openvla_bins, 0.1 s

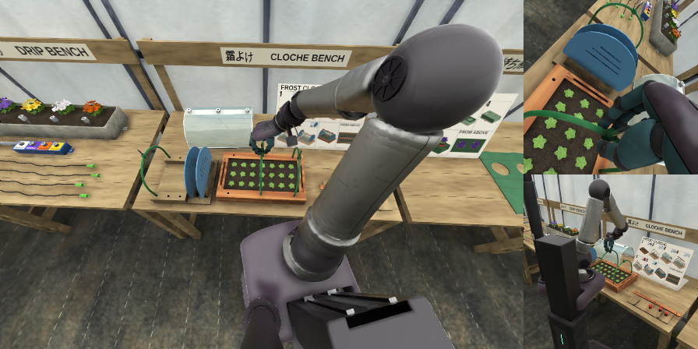R 1 -87 706, -1 49 87, -100 -8 3, 9, tips 15 33 125, 24 57 125, 6 58 125, -10 41 61, -21 40 55. Base. Camera 787, 0 -51 -86

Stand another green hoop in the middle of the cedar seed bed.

128 129 130 128 128 128 0 128 128 128 128 128 128 128 128 128 128 128 128 128 128 128 128 128 128
